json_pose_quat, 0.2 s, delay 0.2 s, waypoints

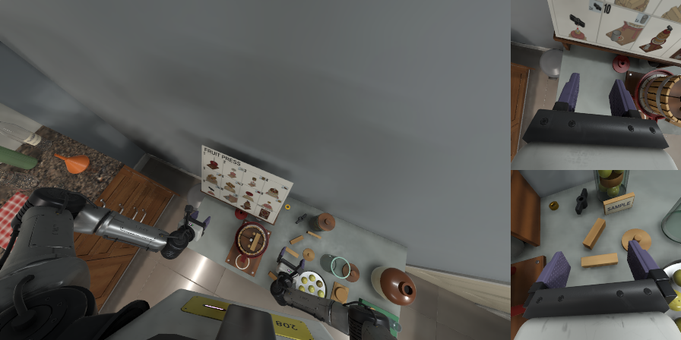R 159 -190 73, 81 -30 -50, -34 -94 0, 94. L 242 259 241, 63 -13 -77, -21 -98 0, 50. Base. Head 11 69. Camera 215 11 1023, 36 7 -93, 19 -98 0
{"right": {"position": [0.159, -0.190, 0.073], "rotation": [0.086, 0.852, -0.153, 0.493], "gripper": 0.094}, "left": {"position": [0.242, 0.259, 0.241], "rotation": [0.035, 0.935, -0.100, 0.339], "gripper": 0.050}, "base": [0.000, 0.000, 0.000], "head": [0.195, 1.199]}

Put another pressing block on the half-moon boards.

{"right": {"position": [0.170, -0.194, 0.035], "rotation": [0.085, 0.853, -0.151, 0.492]}, "left": {"position": [0.242, 0.258, 0.241]}}
